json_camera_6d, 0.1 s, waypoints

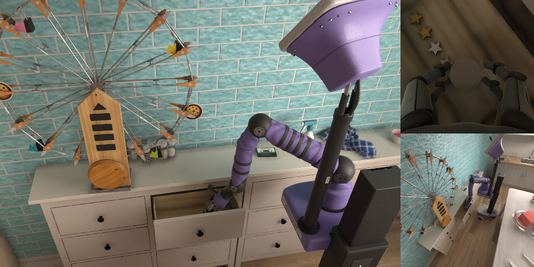R 50 373 1790, -47 57 68, 38 -56 73, 59, tips 18 -37 147, 18 38 146, -18 37 147, -18 -38 146. Camera 1454, 2 -79 -61
{"arm": {"position": [0.050, 0.373, 1.790], "rotation": [-0.797, -0.602, -0.045, 0.383, -0.561, 0.733], "gripper": 0.059, "thumb": [0.018, -0.037, 0.147], "index": [0.018, 0.038, 0.146], "middle": [-0.018, 0.037, 0.147], "ring": [-0.018, -0.038, 0.146]}}

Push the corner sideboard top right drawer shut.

{"arm": {"position": [0.058, 0.356, 1.773], "rotation": [-0.803, -0.594, -0.053, 0.369, -0.565, 0.739], "gripper": 0.060, "thumb": [0.018, -0.038, 0.147], "index": [0.018, 0.038, 0.146], "middle": [-0.018, 0.038, 0.147], "ring": [-0.018, -0.038, 0.146]}}
